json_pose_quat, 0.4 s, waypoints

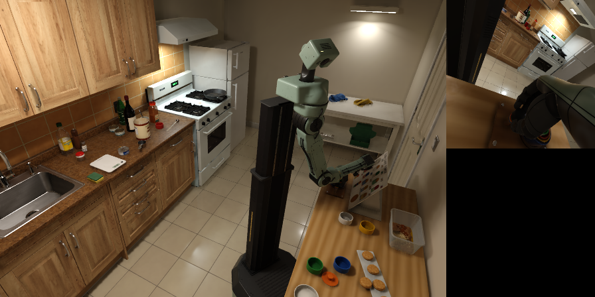R 43 451 951, 0 0 -100, -98 -22 0, 24, tips 19 33 149, 31 75 150, 8 77 150, -13 49 79. Base. Camera 883 -957 2085, -73 44 -52, 51 86 1
{"arm": {"position": [0.043, 0.451, 0.951], "rotation": [0.001, -0.781, 0.624, 0.001], "gripper": 0.024, "thumb": [0.019, 0.033, 0.149], "index": [0.031, 0.075, 0.150], "middle": [0.008, 0.077, 0.150], "ring": [-0.013, 0.049, 0.079]}, "base": [0.000, 0.000, 0.000]}

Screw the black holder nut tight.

{"arm": {"position": [0.043, 0.451, 0.950], "rotation": [0.000, -0.699, 0.715, -0.001], "gripper": 0.006, "thumb": [0.021, 0.053, 0.144], "index": [0.030, 0.067, 0.148], "middle": [0.008, 0.071, 0.148], "ring": [-0.013, 0.049, 0.074]}}
